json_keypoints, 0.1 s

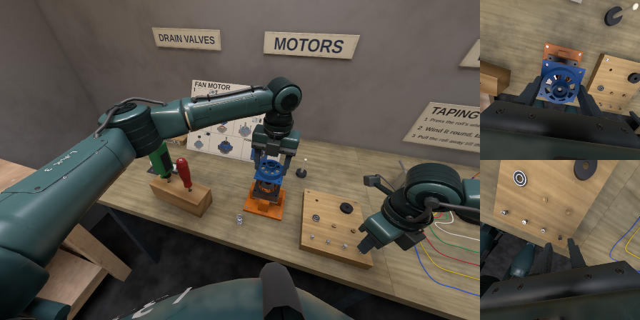R 348 -257 80, 0 -1 -100, 53 -85 1, 30. L 493 -10 156, 0 1 -100, -14 -99 -1, 67. Base. Head 10 41. Camera 112 14 510, 74 13 -66, 17 -99 0
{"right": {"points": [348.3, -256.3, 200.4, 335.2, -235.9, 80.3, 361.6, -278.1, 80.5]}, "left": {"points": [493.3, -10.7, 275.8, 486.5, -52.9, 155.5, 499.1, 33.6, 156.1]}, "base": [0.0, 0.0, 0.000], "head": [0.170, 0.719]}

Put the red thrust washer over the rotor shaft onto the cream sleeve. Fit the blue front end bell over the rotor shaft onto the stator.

{"right": {"points": [348.3, -256.3, 200.3, 335.1, -236.0, 80.2, 361.5, -278.2, 80.4]}, "left": {"points": [492.9, -11.1, 272.4, 486.7, -48.8, 152.2, 498.0, 28.4, 152.7]}, "base": [0.2, 0.0, 0.000]}
